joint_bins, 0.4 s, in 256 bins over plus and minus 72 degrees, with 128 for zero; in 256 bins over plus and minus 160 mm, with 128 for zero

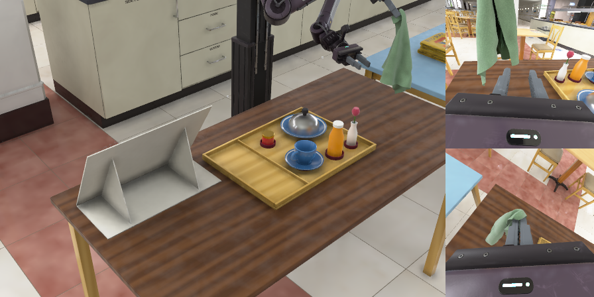R joints 40 9 -54 105 -39 -87 59, 536 75 399, 74 11 -67, 45 -82 36, 2. L joints 0 25 -71 85 56 3 29, 445 53 178, 97 -23 -10, -23 -97 0, 33. Torso joints 926. Base. Camera 1528 -1578 1062, -63 54 -56, 65 76 -1

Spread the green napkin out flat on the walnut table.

128 128 128 128 128 128 128 0 131 124 129 123 127 127 129 76 128 128 128 128
